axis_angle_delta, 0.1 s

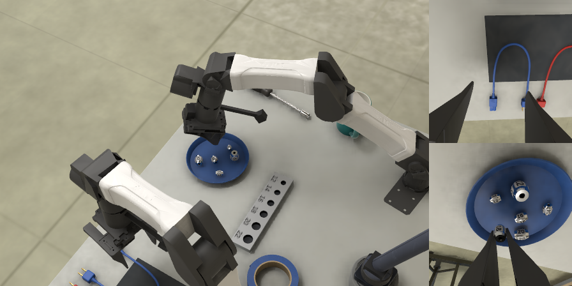R 503 -67 53, 18 19 -97, -73 68 0, 17. L 398 298 119, -2 3 -100, 8 100 3, 75. Camera -162 613 1282, 43 -43 -80, -76 -65 -6

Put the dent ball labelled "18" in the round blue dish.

right position: 0.0 0.0 -0.2; rotation: -0.51 0.75 0.43 0.2; gripper: 1.5
left position: 0.0 0.0 0.0
